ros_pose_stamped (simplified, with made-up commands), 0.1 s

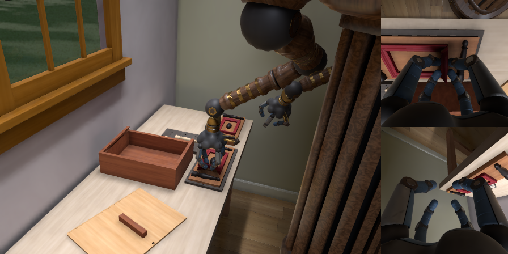R 683 -385 143, 56 -13 -82, 73 54 41, 60, tips 0 -40 179, 40 0 179, 0 40 179, -39 0 179. L 536 69 61, -1 0 -100, -100 0 1, 28, tips 0 23 178, 24 -1 178, 0 -25 178, -22 1 178. Base. Camera -463 712 867, 78 -42 -46, -45 -89 5
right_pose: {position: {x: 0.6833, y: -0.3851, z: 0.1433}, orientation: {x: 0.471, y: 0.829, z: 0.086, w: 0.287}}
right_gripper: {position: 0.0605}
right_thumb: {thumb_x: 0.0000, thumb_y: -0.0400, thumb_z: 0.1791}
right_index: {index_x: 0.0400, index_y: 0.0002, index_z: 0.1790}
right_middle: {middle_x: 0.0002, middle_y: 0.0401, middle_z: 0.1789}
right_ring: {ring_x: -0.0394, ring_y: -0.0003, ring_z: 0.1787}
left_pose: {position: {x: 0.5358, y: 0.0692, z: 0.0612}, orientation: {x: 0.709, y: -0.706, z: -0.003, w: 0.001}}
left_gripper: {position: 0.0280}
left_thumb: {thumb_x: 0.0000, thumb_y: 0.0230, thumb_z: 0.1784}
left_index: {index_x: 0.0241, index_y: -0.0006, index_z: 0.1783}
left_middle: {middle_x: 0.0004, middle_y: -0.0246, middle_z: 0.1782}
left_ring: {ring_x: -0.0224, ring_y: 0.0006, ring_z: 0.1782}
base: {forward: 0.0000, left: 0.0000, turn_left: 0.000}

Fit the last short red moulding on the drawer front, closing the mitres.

right_pose: {position: {x: 0.6832, y: -0.3850, z: 0.1434}, orientation: {x: 0.471, y: 0.829, z: 0.085, w: 0.288}}
right_gripper: {position: 0.0603}
right_thumb: {thumb_x: 0.0000, thumb_y: -0.0401, thumb_z: 0.1791}
right_index: {index_x: 0.0402, index_y: 0.0005, index_z: 0.1790}
right_middle: {middle_x: 0.0004, middle_y: 0.0402, middle_z: 0.1790}
right_ring: {ring_x: -0.0401, ring_y: -0.0003, ring_z: 0.1794}
left_pose: {position: {x: 0.5356, y: 0.0687, z: 0.0582}, orientation: {x: 0.707, y: -0.707, z: -0.015, w: 0.002}}
left_gripper: {position: 0.0129}
left_thumb: {thumb_x: 0.0000, thumb_y: 0.0208, thumb_z: 0.1773}
left_index: {index_x: 0.0203, index_y: 0.0021, index_z: 0.1765}
left_middle: {middle_x: -0.0022, middle_y: -0.0215, middle_z: 0.1770}
left_ring: {ring_x: -0.0191, ring_y: -0.0020, ring_z: 0.1766}
